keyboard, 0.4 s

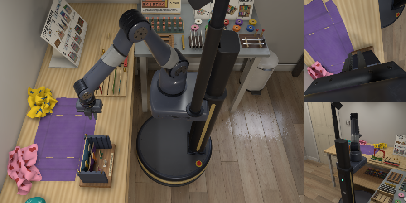R -287 1100 650, -2 100 -1, 100 2 -3, 16. Base. Camera 1293, 0 83 56, 100 0 0

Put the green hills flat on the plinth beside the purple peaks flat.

> d19 f25 w112 q1
